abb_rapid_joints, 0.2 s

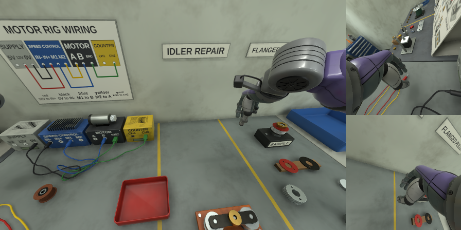R joints 152 75 -110 130 -112 90 -97, 456 -309 193, 0 0 -100, 87 -50 0, 26, tips 15 26 124, 23 67 125, 6 67 125, -10 40 66. L joints 135 61 -116 75 74 -106 133, 483 522 110, 1 1 -100, 55 -83 0, 25, tips 15 -27 124, 24 -66 125, 7 -67 126, -10 -40 66. Torso joints 399. Base. Camera 183 -16 443, 79 -15 -59, -18 -98 0
T_ROB_R: MoveAbsJ [152.1,74.6,-110.3,130.2,-112.5,89.8,-96.8], vmax, fine, tool0;
T_ROB_R: g_MoveTo 26.4;
T_ROB_R: Set_thumb [15.1,25.7,124.3];
T_ROB_R: Set_index [23.3,66.9,124.8];
T_ROB_R: Set_middle [6.1,67.2,125.2];
T_ROB_R: Set_ring [-10.0,40.3,66.2];
T_ROB_L: MoveAbsJ [135.0,61.2,-116.1,75.2,73.8,-106.5,133.3], vmax, fine, tool0;
T_ROB_L: g_MoveTo 24.7;
T_ROB_L: Set_thumb [14.9,-26.8,124.3];
T_ROB_L: Set_index [23.9,-66.3,125.1];
T_ROB_L: Set_middle [6.7,-66.7,125.5];
T_ROB_L: Set_ring [-10.1,-40.1,65.8];
Set_torso [398.7];
Set_base [0.0,0.0,0.0];

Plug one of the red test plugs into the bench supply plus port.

T_ROB_R: g_MoveTo 26.2;
T_ROB_R: Set_thumb [15.1,26.1,124.2];
T_ROB_R: Set_index [23.3,66.8,124.8];
T_ROB_R: Set_middle [6.0,67.7,125.1];
T_ROB_R: Set_ring [-10.0,40.1,65.9];
T_ROB_L: MoveAbsJ [136.3,64.2,-117.9,77.5,77.6,-110.1,142.1], vmax, fine, tool0;
T_ROB_L: g_MoveTo 24.9;
T_ROB_L: Set_thumb [14.9,-26.5,124.7];
T_ROB_L: Set_middle [6.6,-66.8,125.5];
T_ROB_L: Set_ring [-10.1,-39.9,65.3];
